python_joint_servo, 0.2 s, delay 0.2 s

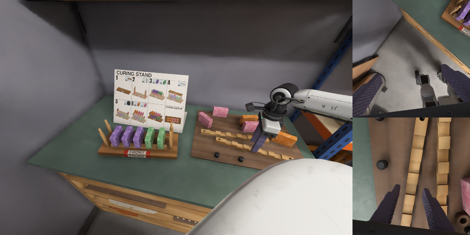R joints 92 113 -104 111 -95 79 -34, 243 -560 53, 0 0 -100, 54 -84 0, 48. L joints 144 27 -126 72 -45 99 -146, 480 216 404, 0 0 -100, 0 -100 0, 128. Torso joints 384. Base. Head -36 40. Camera 139 -50 533, 62 -45 -64, -59 -81 0
right.servo_j([1.612, 1.965, -1.816, 1.938, -1.661, 1.384, -0.585])
right.gripper.move(0.048)
left.servo_j([2.507, 0.469, -2.204, 1.262, -0.780, 1.734, -2.553])
left.gripper.move(0.128)
torso.move(0.384)
base.move(0.000, 0.000, 0.000)
head.move(-0.627, 0.697)

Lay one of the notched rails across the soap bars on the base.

right.servo_j([1.623, 1.946, -1.919, 1.914, -1.694, 1.293, -0.579])
left.servo_j([2.506, 0.470, -2.204, 1.263, -0.780, 1.733, -2.553])
